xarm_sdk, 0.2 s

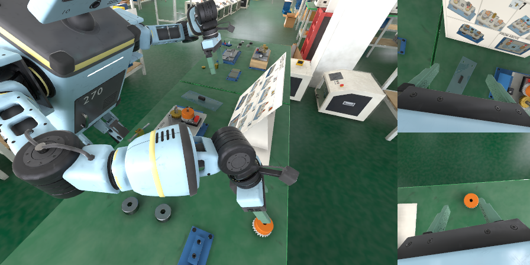R 772 -198 101, 51 9 -86, 18 -98 0, 68. L 481 320 196, 31 0 -95, 2 -100 0, 110. Base. Camera 683 -446 533, -25 68 -69, 93 36 2
right.set_servo_cartesian([772.3, -198.3, 101.2, -179.8, -31.1, 10.2])
right.set_gripper_position(523)
left.set_servo_cartesian([480.6, 320.5, 196.4, 179.9, -18.0, 0.9])
left.set_gripper_position(850)
base.move(0.0, 0.0, 0.0)

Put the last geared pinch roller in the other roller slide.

right.set_servo_cartesian([787.3, -208.6, 94.1, -179.6, -32.2, 8.8])
left.set_servo_cartesian([480.5, 320.5, 196.5, 179.9, -18.0, 0.9])
base.move(0.2, 0.0, 0.0)
